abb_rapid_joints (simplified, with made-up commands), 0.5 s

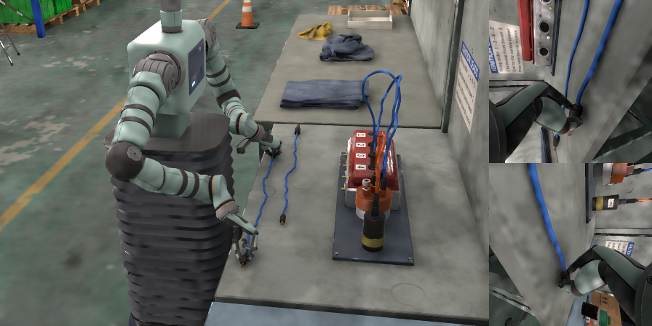R joints -2 72 -45 120 12 -84 83, 306 -458 813, 1 -63 -77, 100 1 0, 3, tips 13 28 104, 13 51 105, 6 37 56. L joints 13 27 -63 119 27 -142 104, 296 174 816, -1 57 -82, -100 -2 0, 5, tips 13 -27 104, 13 -52 105, 5 -37 56. Torso joints 311. Base. Camera 573 -1705 1729, -18 88 -45, 98 18 -4
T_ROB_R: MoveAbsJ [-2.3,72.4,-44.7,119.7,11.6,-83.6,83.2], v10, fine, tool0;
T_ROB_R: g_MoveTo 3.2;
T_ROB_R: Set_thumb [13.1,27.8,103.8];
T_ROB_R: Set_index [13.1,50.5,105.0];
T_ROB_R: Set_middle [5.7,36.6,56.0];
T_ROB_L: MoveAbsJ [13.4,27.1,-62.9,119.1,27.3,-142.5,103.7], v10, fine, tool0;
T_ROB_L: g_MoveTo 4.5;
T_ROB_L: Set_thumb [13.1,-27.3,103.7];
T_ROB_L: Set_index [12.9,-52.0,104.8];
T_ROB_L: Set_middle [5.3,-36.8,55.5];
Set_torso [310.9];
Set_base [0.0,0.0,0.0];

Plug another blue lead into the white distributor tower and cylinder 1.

T_ROB_R: MoveAbsJ [3.1,80.4,-41.5,116.9,23.8,-62.3,78.8], v100, fine, tool0;
T_ROB_R: g_MoveTo 0.0;
T_ROB_R: Set_thumb [14.1,40.5,99.4];
T_ROB_R: Set_index [14.9,37.4,100.3];
T_ROB_R: Set_middle [5.7,37.7,52.7];
T_ROB_L: MoveAbsJ [16.6,31.0,-47.2,132.5,42.7,-139.3,99.2], v200, fine, tool0;
T_ROB_L: g_MoveTo 0.0;
T_ROB_L: Set_thumb [14.0,-39.4,99.9];
T_ROB_L: Set_index [14.8,-40.6,100.8];
T_ROB_L: Set_middle [5.3,-36.8,53.2];
Set_torso [311.8];
Set_base [0.0,0.1,0.0];
